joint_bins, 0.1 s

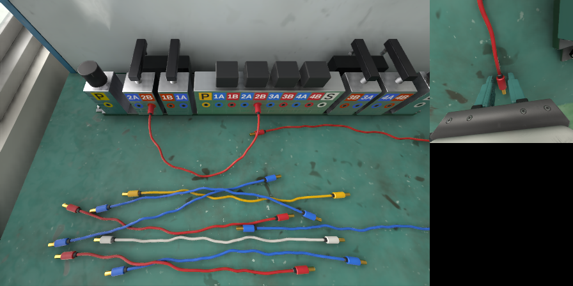R joints 30 68 77 33 -71 -72 37, 729 -533 16, -2 -14 -99, 99 -15 1, 30. Torso joints 588. Base. Head 0 67. Camera 500 195 543, 39 0 -92, 0 -100 0

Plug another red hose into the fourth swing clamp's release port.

128 128 128 128 128 128 128 1 128 128 128 128 128 128
